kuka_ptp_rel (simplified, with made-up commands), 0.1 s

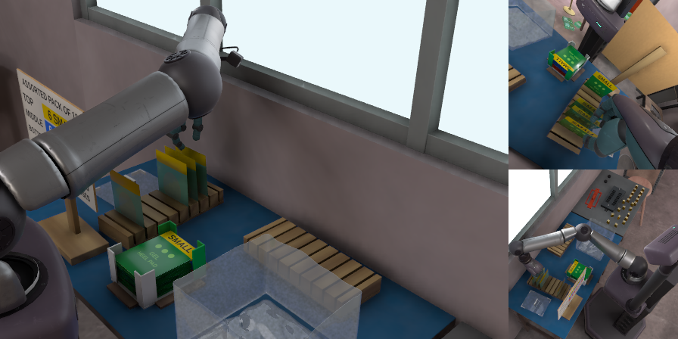R joints -16 76 76 46 -51 109 -134, 494 363 152, 17 5 -98, -94 -29 -17, 14, tips 15 26 124, 15 68 125, 6 43 74, -10 40 66, -21 39 60. Torso joints 683. Base. Camera 51 -711 707, 43 77 -48, 87 -49 1

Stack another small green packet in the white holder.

PTP_REL {A1 -0.13, A2 0.37, A3 -0.24, A4 -0.22, A5 -0.24, A6 -0.16, A7 -0.52}
GRIP(9.8)
SET_thumb({thumb_x 0.0, thumb_y 1.5, thumb_z -0.5})
